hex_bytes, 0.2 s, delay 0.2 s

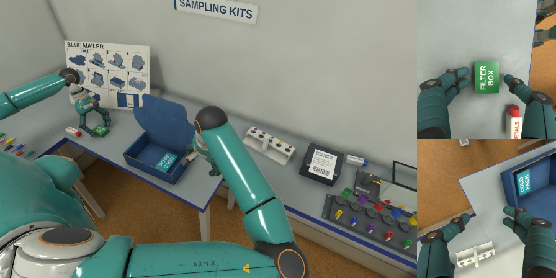R -23 567 436, -11 96 25, -68 -25 69, 59, tips 0 -39 145, 12 38 147, -12 37 146. L -491 697 737, 22 95 -21, -49 -8 -87, 62, tips 0 40 146, 12 -39 147, -12 -39 146. Base. Camera 724, -1 72 69, 100 1 0

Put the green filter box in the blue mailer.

8008008008008008008728008008008008008008008008008157FD7EA80380481181F800800800800800800800800800800800800
